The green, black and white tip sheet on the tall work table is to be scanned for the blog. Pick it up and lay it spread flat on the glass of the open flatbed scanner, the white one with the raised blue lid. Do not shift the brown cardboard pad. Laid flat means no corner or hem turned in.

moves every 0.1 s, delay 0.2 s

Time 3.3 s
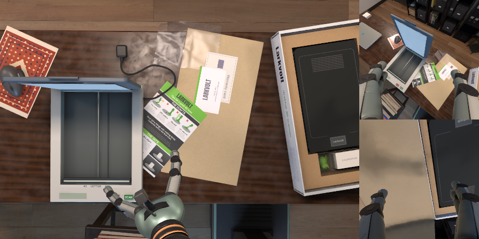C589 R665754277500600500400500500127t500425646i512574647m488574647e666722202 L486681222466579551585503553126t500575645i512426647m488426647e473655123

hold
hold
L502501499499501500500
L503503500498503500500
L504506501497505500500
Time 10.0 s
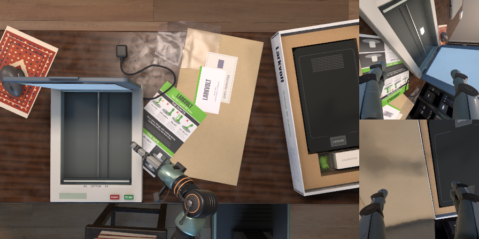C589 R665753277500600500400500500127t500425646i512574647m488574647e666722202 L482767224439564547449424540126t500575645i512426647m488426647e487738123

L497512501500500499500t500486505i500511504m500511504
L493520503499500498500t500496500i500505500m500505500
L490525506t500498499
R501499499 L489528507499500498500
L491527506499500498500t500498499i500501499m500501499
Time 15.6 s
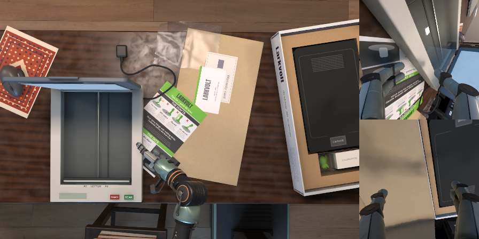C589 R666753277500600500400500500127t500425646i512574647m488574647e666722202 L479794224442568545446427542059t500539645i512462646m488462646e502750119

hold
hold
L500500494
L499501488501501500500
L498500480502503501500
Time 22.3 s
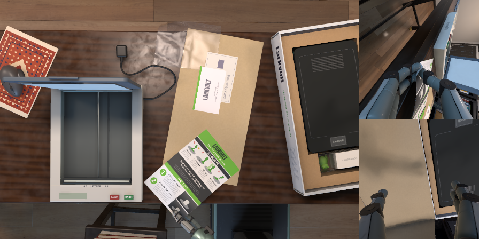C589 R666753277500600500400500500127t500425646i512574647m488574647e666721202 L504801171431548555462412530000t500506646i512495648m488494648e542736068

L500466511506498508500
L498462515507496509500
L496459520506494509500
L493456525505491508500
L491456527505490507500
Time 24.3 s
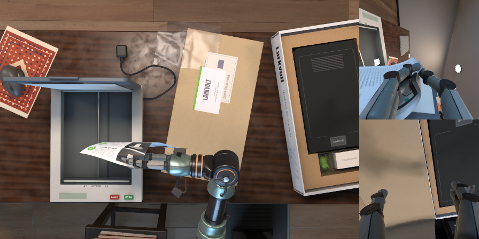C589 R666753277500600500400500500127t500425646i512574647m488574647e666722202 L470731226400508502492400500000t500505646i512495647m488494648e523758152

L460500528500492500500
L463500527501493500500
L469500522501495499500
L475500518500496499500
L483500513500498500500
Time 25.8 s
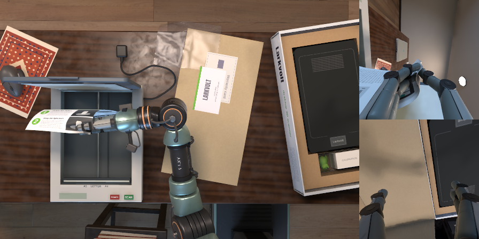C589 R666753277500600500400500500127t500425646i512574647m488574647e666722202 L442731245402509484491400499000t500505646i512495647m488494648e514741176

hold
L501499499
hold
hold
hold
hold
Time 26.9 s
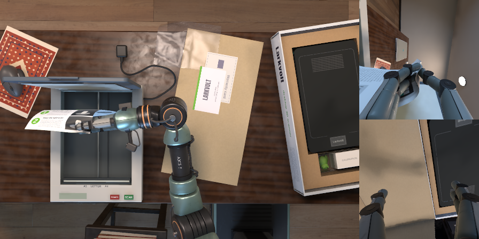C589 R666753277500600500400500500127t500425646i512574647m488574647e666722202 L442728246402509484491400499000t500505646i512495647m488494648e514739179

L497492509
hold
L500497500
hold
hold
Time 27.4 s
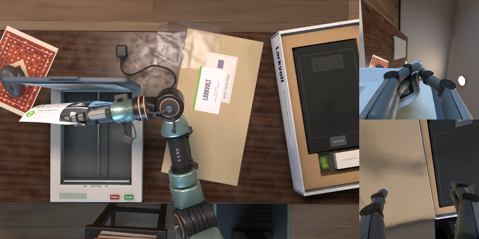C589 R666753277500600500400500500127t500425646i512574647m488574647e666722202 L440725251402509484491400499000t500505646i512495647m488494648e514736183

hold
hold
hold
hold
hold
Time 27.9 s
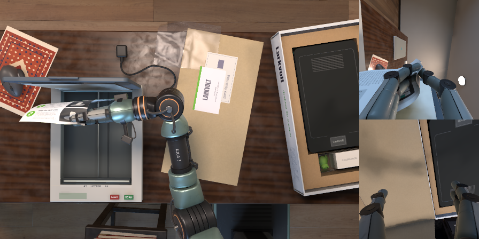C589 R666753277500600500400500500127t500425646i512574647m488574647e666722202 L440724250402509484491400499000t500505646i512495647m488494648e514736183

hold
hold
hold
hold
hold
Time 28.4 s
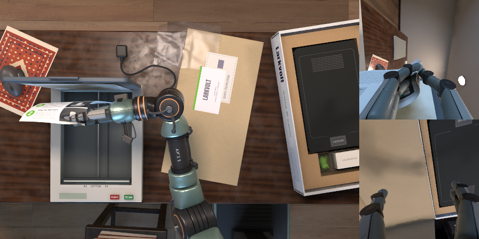C589 R666753277500600500400500500127t500425646i512574647m488574647e666722202 L440724250402509484491400499000t500505646i512495647m488494648e514736183

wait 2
L499505496
L497511494
L496516488
L496517483
L496520474
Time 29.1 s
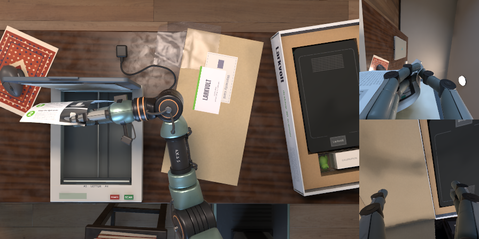C589 R666753277500600500400500500127t500425646i512574647m488574647e666722202 L439728249402509484491400499000t500505646i512495647m488494648e513737180

L498520468
L500521464
L503524463
L507527463501499498500
L509529465501499496500
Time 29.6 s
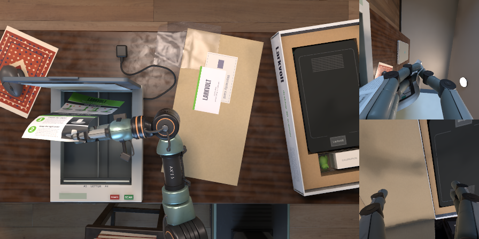C589 R666753277500600500400500500127t500425646i512574647m488574647e666722202 L438739235402509485491400499000t500505646i512495647m488494648e507746163

L510531468501499494500
L511535470501499492500
L512536473501500491500
L513537474502500490500
L514537476502499489500
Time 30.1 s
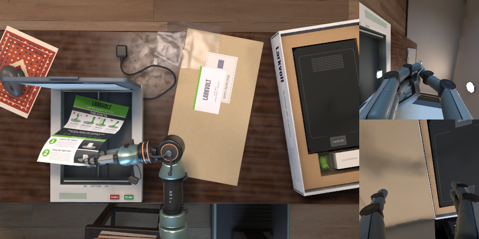C589 R666753277500600500400500500127t500425646i512574647m488574647e666722202 L443757218403519484481402497000t500505646i512495647m488494648e504751146

L513535479502499488500
L511531482502500487500
L509526486502500488500
L507522489502500488500
L505520491502500489500
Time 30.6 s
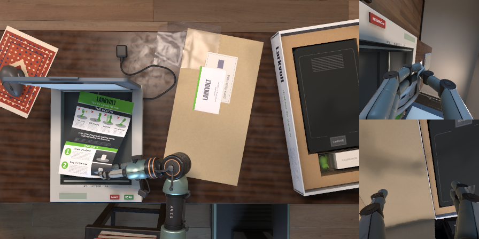C589 R666753277500600500400500500127t500425646i512574647m488574647e666722202 L449776207409539485461408494000t500505646i512495647m488494648e502751135

L504516494502500491500
L503514495501500492500
L503511497501500493500
L502508498501500495500
L501503498
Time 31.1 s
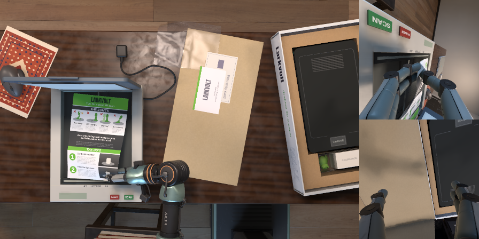C589 R666753277500600500400500500127t500425646i512574647m488574647e666722202 L451786204417554487446416491000t500506646i512495647m488494648e499749132

L501500498500500499500
hold
hold
Lt500493497
Lt500498498i500501499m500502498
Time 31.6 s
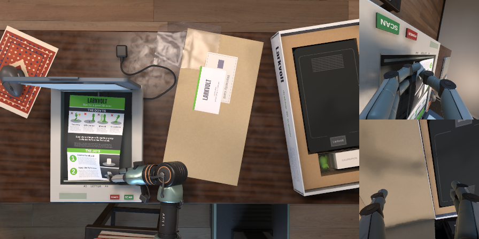C589 R666753277500600500400500500127t500425646i512574647m488574647e666722202 L452788204419557487443418491000t500506646i512495647m488494648e499749132

Lt500507499i500493499m500494498
Lt500513499i500487499m500489498
Lt500514500i500486500m500487500
Lt500509500i500491500m500491500
Lt500503500
Lm500498500
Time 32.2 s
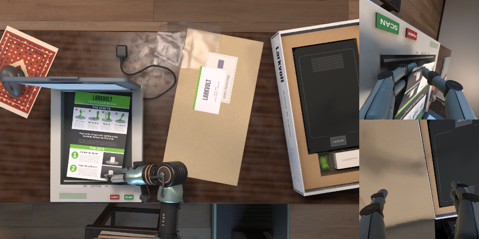C589 R666753277500600500400500500127t500425646i512574647m488574647e666722202 L452788204419557487443418491016t500518645i512484646m488484646e498749132

L501499498t500501500i500497501m500497501
L504499495i500496501m500496501
L507498490t500502500i500494501m500494501
L511497485t500502500
L514497481t500503500i500493500m500493500
L515497480i500494500m500494500
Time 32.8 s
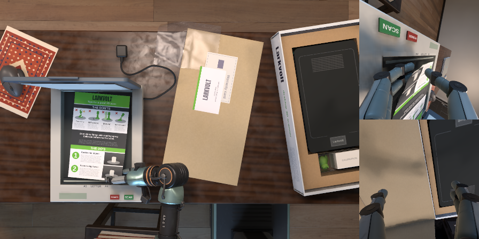C589 R666753277500600500400500500127t500425646i512574647m488574647e666722202 L453788202419557487443418491023t500521645i512481647m488481647e498748129

L515496481t500504500i500493500m500493500
L517493486500502500500i500493500m500493500
L520490492500505500500t500505500i500493500m500494500
L526485500500508500500t500506500i500496500
L531481506500511500500t500506500
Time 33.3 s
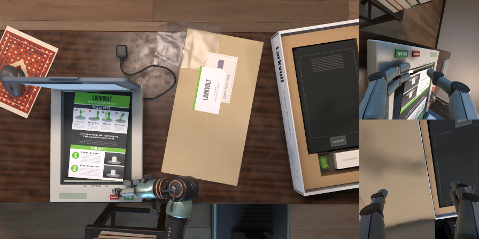C589 R666753277500600500400500500127t500425646i512574647m488574647e666721202 L462785194419558489443418492036t500525645i512472647m488472647e497747121

L535478509500513500500t500507500i500496500m500496500
L535478510500514501500i500497500m500497500
L530481508500512501500t500506500i500494500m500494500
L524484506500509500500t500504500i500497500m500496500
L517488505500507500500t500505500i500496500m500495500
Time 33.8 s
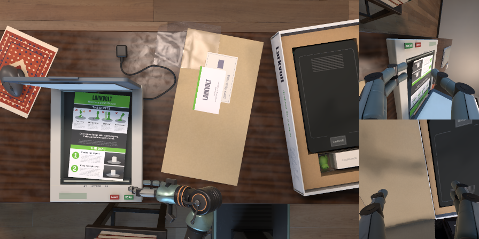C589 R666753277500600500400500500127t500425646i512574647m488574647e666721202 L478776198418557507443418505049t500534645i512467647m488467647e509754117

L511492503500505500500t500503500i500497500
L505496501
hold
hold
hold
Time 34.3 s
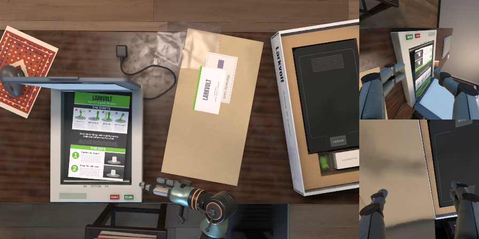C589 R666753277500600500400500500127t500425646i512574647m488574647e666721202 L485772201420558514443418510059t500539645i512462647m488462646e514757117

hold
hold
hold
hold
hold
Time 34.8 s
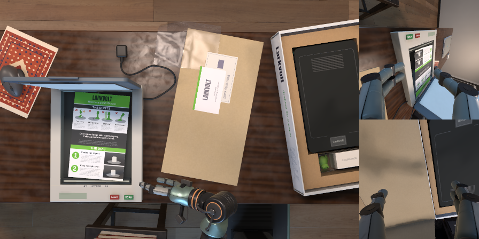C589 R666753277500600500400500500127t500425646i512574647m488574647e666721202 L485772201420558514443418510059t500539645i512462647m488462646e514757117

hold
hold
hold
hold
hold
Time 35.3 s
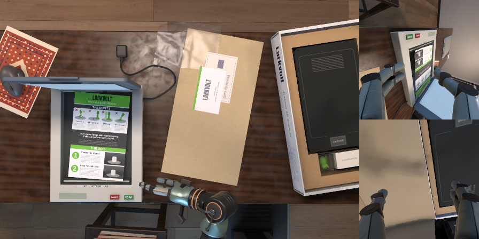C589 R666753277500600500400500500127t500425646i512574647m488574647e666721202 L485772201419558514443418510059t500539645i512462647m488462646e514757117

done
